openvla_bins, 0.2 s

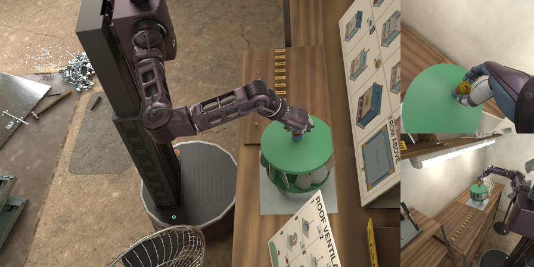R 272 -15 1348, 18 53 83, 98 -3 -19, 31, tips 13 17 104, 20 61 105, 5 61 105, -9 34 52, -19 33 48. Base. Camera 1356, -18 -61 -77

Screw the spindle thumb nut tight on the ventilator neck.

128 128 128 102 86 72 78 128 130 128 128 125 128 128 125 128 128 127 130 129 128 129 128 128 128
